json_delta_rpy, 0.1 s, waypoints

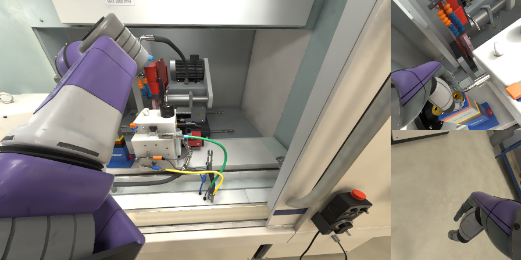R 59 -372 640, -48 4 -88, 68 -62 -39, 13, tips 14 27 125, 15 67 125, 6 44 74, -10 40 66. L 279 702 1187, 0 0 -100, -75 -66 0, 18, tips 15 -28 124, 24 -60 126, 6 -63 126, -10 -43 56. Base. Head 37 31. Camera 73 55 1458, 68 52 -52, 60 -80 0

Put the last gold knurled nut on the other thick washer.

{"right": {"position": {"x": 0.4, "y": 0.8, "z": 0.0}, "grip": 0.13, "thumb": {"thumb_x": 0.1, "thumb_y": 0.6, "thumb_z": -0.5}, "index": {"index_x": -0.2, "index_y": -0.3, "index_z": 0.0}, "middle": {"middle_x": 0.2, "middle_y": -0.5, "middle_z": -0.4}, "ring": {"ring_x": 0.0, "ring_y": 0.0, "ring_z": 0.1}}, "left": {"position": {"x": -1.5, "y": 0.3, "z": 0.2}, "rotation": {"roll": 0.1, "pitch": 0.1, "yaw": -5.7}, "grip": 0.03, "thumb": {"thumb_x": 0.7, "thumb_y": -13.3, "thumb_z": -3.7}, "index": {"index_x": -1.6, "index_y": 7.4, "index_z": -2.6}, "middle": {"middle_x": -0.5, "middle_y": 7.8, "middle_z": -3.3}, "ring": {"ring_x": 0.0, "ring_y": 0.9, "ring_z": -0.1}}, "base": {"forward": 0.0, "left": -0.2, "turn_left": 0.0}, "head": {"pan": -0.6, "tilt": 0.0}}
